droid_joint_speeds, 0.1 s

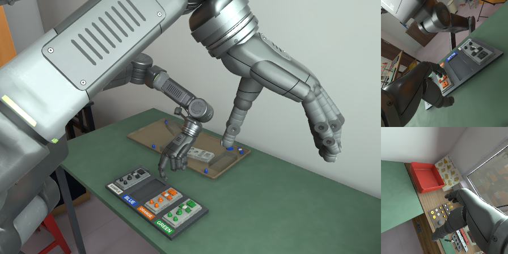R joints 119 32 -78 75 -101 93 -138, 580 -179 472, 0 0 -100, 100 0 0, 96, tips 15 -12 123, 21 106 124, 4 106 125, -13 107 122, -28 104 102. L joints 87 67 -103 101 123 -79 -108, 337 296 78, -2 -4 -100, 67 74 -4, 64, tips 15 -9 124, 23 -86 125, 6 -89 125, -10 -40 66, -21 -39 59. Torso joints 253. Base. Camera 529 -522 661, -14 88 -45, 99 14 -3

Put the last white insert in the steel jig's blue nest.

[0.00, 0.00, 0.00, 0.00, 0.00, 0.00, 0.00, 0.00, 0.000, 0.000, 0.000, 0.000, 0.000, 0.000, 0.000, 0.000, 0.000, 0.000, 0.000, 0.000, 0.000, 0.000, 0.000, -0.08, 0.12, 0.13, -0.76, 0.07, -0.34, -0.39, 0.32, 0.000, 0.033, 0.001, 0.000, 0.000, 0.000, 0.000, 0.000, 0.000, 0.000, 0.000, 0.000, 0.000, 0.000, 0.000, 0.001, 0.000, 0.000, 0.00]
